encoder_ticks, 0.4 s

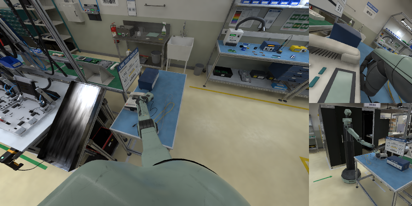R joints -52 44 32 -49 -40 73, 639 567 46, 26 14 -95, 95 14 28, 0, tips 20 42 129, 25 67 132, 8 54 76, -14 52 67. Torso joints 780. Base. Head 39 49. Camera 90 48 877, 51 41 -76, 62 -78 0
1455,2547,2411,1486,1590,2883,0,20,42,129,25,67,132,8,54,76,-14,52,67,780,0,0,2048,2487,2611

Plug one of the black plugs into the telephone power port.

1454,2548,2408,1484,1589,2886,8,20,35,129,24,76,131,8,54,79,-14,51,70,780,0,0,2048,2487,2611
